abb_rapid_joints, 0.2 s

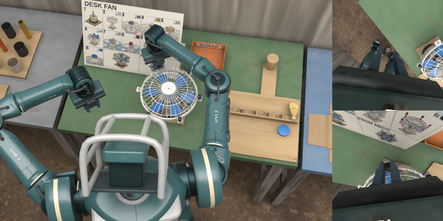R joints 91 19 -93 58 -88 88 28, 594 -135 132, 0 0 -100, 19 -98 0, 14. L joints 118 36 -106 111 -69 84 -91, 406 125 228, 1 1 -100, 33 -94 0, 29. Torso joints 381. Base. Camera -296 -85 1574, 43 -3 -90, -15 -99 -4
T_ROB_R: MoveAbsJ [91.0,18.8,-93.5,58.4,-87.8,87.9,28.4], vmax, fine, tool0;
T_ROB_R: g_MoveTo 13.8;
T_ROB_L: MoveAbsJ [117.9,36.5,-106.3,110.5,-69.4,83.6,-90.9], vmax, fine, tool0;
T_ROB_L: g_MoveTo 29.2;
Set_torso [381.0];
Set_base [0.0,0.0,0.0];

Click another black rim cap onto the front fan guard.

T_ROB_R: g_MoveTo 26.8;
